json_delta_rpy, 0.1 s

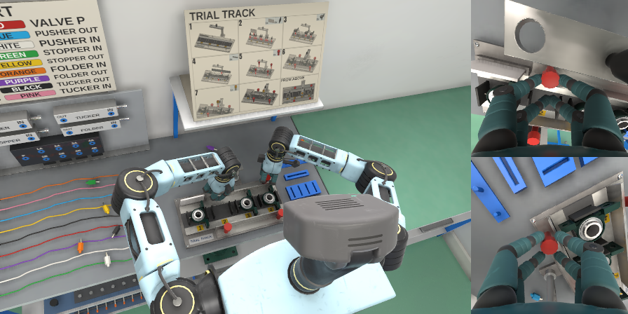R 459 -187 65, -7 0 -100, -90 43 7, 14, tips 19 -15 131, 19 15 131, -19 15 131, -19 -15 131. L 439 8 64, 0 0 -100, 24 -97 0, 20, tips 19 19 130, 19 -17 130, -19 -4 130, -19 5 130. Base. Camera -2 256 1107, 46 -29 -84, -30 -94 15

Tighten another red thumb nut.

{"left": {"position": {"x": -0.3, "y": 1.3, "z": -0.1}, "rotation": {"roll": 0.2, "pitch": 0.2, "yaw": -3.7}, "grip": 0.05}}
